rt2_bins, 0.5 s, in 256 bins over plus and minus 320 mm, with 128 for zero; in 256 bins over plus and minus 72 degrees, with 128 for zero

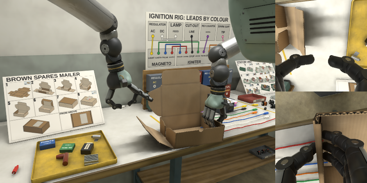R 394 -129 54, -1 0 -100, 11 99 0, 3, tips 0 -13 145, 23 9 147, 0 8 146, -23 8 146. L 471 263 171, -1 -20 -98, 15 97 -20, 22, tips 0 21 129, 23 -101 131, 0 -19 130, -23 -102 130. Base. Camera -200 496 416, 89 -38 -25, -39 -92 -1

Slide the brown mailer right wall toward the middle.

0 135 140 128 128 128 132 255 128 128 128 128 128 128 128 128 128 128 128 128 128 128 128 128 128 128 210 128 128 128 128 128 128 128 128 128 128 128 128 128 128 128
